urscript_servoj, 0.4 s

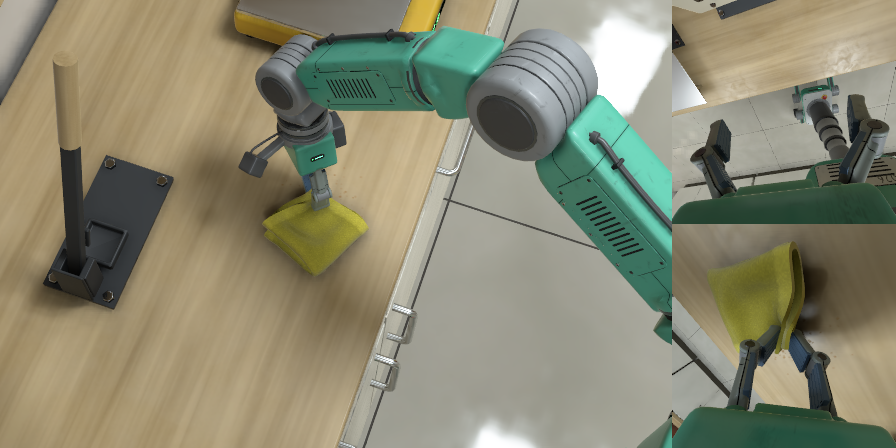R joints 123 18 0 73 -1 -64 -59, 556 -399 25, -22 22 -95, 67 -68 -31, 8. L joints 153 16 39 83 -29 -84 35, 496 188 349, 0 0 -100, 0 -100 0, 116. Torso joints 239. Base. Camera 321 190 1377, 13 -38 -92, -93 -37 2
servoj([2.1407, 0.3226, -0.0034, 1.2690, -0.0106, -1.1175, -1.0229]) # right
rq_move(237) # right
servoj([2.6645, 0.2765, 0.6791, 1.4527, -0.5023, -1.4654, 0.6082]) # left
rq_move(0) # left
set_torso([0.239])
set_base([0.000, 0.000, 0.0000])

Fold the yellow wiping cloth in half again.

servoj([1.9728, 0.3832, 0.0724, 0.9566, 0.0564, -1.4822, -1.0614]) # right
rq_move(243) # right
servoj([2.6661, 0.2775, 0.6791, 1.4551, -0.5024, -1.4651, 0.6087]) # left
